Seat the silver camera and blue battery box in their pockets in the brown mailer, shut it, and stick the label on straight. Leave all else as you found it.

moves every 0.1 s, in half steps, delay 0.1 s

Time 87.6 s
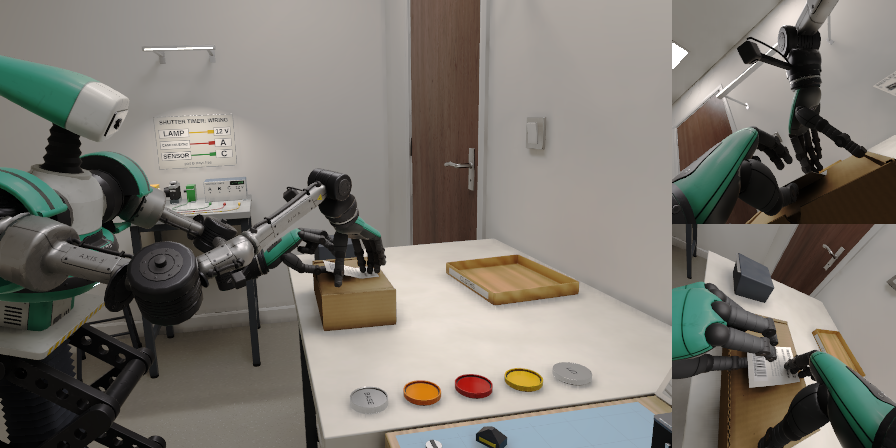C512 R503579492498600496553505585096t515489623i521604625m504604625r487604622l472603603e434556421 L493574505591541511460591490026t515477624i524436625m506436625r490460564l479460558e414577580

Lt500496500
Rm499501501
L498498500t499497500
hold
L498500500t499498500
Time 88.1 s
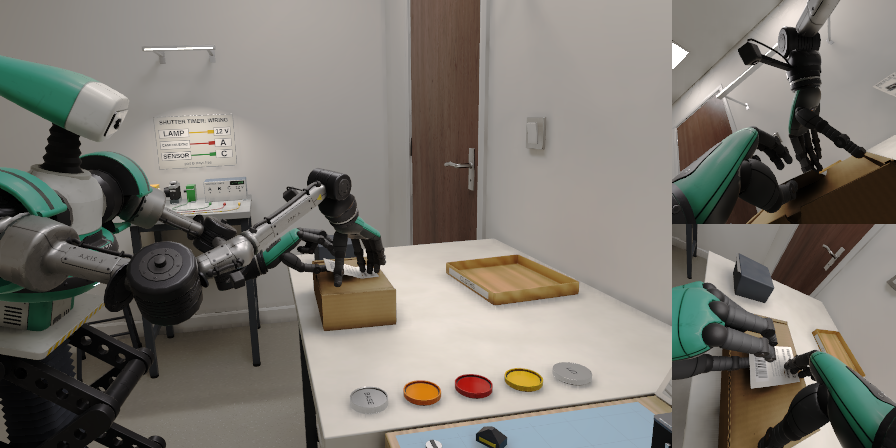C512 R503579492498600496553504585096t515489623i521604625m504604626r487604622l472603603e434556421 L492574505591541511460591490022t515473624i524436625m506436625r490460566l479460559e414577580

L498500500
L498500500
L498498500
hold
L500500500
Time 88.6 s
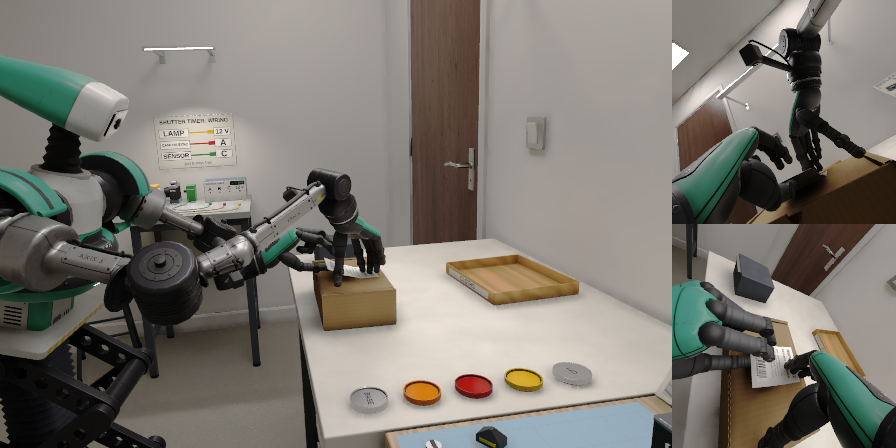C512 R503579492498600496553504585096t515489623i521604625m504604626r487604622l472603603e434556421 L492573505591541511460591490021t515472624i524436625m506436625r490460566l479460559e414577580

L500502500t500499500
hold
Rm499501500 L498500500
L488500500e502498502
Re502492500 L478502498e500500502
